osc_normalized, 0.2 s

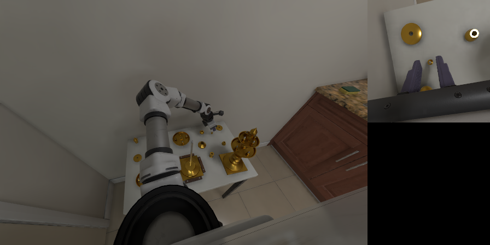R 731 -357 72, 1 -43 -90, -100 -4 1, 27. Base. Head -14 48. Camera 246 -20 742, 65 -16 -74, -25 -97 0

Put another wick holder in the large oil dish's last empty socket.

[-0.003, -0.004, -0.032, 0.000, 0.000, 0.000, 0.50, 0.000, 0.000, 0.000, 0.000, 0.000]
